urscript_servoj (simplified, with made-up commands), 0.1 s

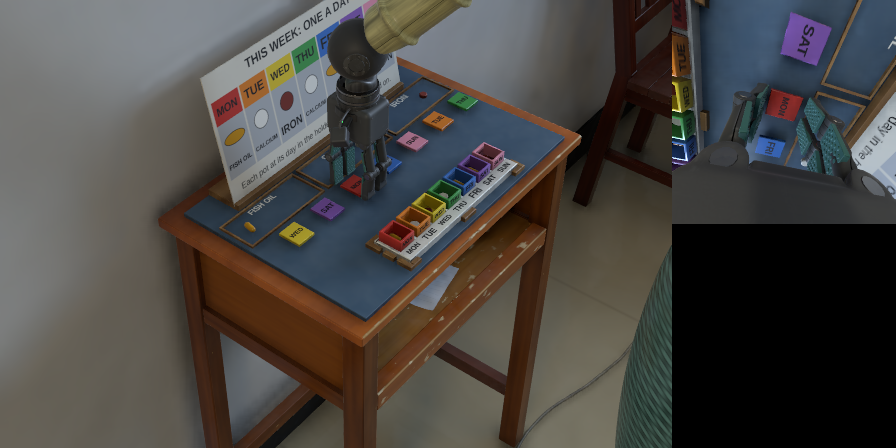R joints 142 5 27 102 -28 -48 -54, 720 -31 831, 0 0 -100, 100 6 0, 50. Torso joints 424. Camera -178 977 1929, 51 -55 -66, -74 -68 -1
servoj([2.4769, 0.0941, 0.4757, 1.7885, -0.4930, -0.8362, -0.9467])
rq_move(142)
set_torso([0.424])

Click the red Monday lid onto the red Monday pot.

rq_move(185)
